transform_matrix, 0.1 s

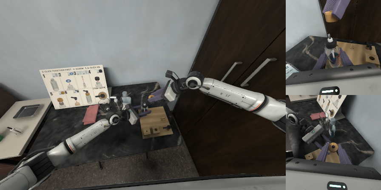R 524 -86 907, 32 58 -75, 87 -49 0, 39. L 527 -59 775, 47 -77 -44, -85 -52 0, 47. Base. Head -4 48. Camera 149 -5 1348, 67 -4 -74, -7 -100 0
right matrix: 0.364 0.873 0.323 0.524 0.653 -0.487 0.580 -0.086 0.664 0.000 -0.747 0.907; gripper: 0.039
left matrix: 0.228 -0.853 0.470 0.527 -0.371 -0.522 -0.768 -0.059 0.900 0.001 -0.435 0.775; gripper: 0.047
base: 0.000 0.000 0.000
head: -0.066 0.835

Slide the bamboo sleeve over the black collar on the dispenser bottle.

right matrix: 0.363 0.874 0.325 0.518 0.651 -0.487 0.583 -0.050 0.667 0.000 -0.745 0.896; gripper: 0.027
left gripper: 0.041
head: -0.066 0.834
